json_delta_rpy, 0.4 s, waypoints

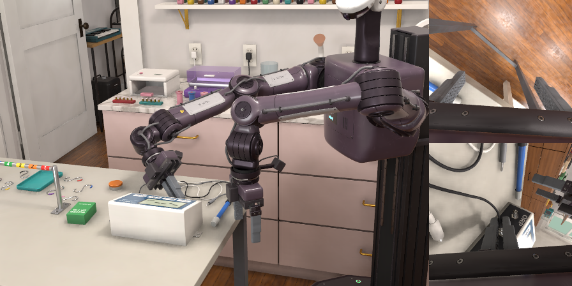R 652 89 41, -26 81 -53, -50 36 79, 7. L 527 276 29, 0 0 -100, 0 100 0, 110. Camera 920 1408 688, -26 -90 -35, -96 29 -4

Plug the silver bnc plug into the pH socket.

{"right": {"position": {"x": 1.1, "y": 3.0, "z": -1.3}, "rotation": {"roll": 0.0, "pitch": -0.2, "yaw": -0.4}, "grip": 0.21}, "left": {"position": {"x": 0.4, "y": 0.5, "z": 0.1}, "rotation": {"roll": 0.0, "pitch": -0.1, "yaw": -0.1}}}
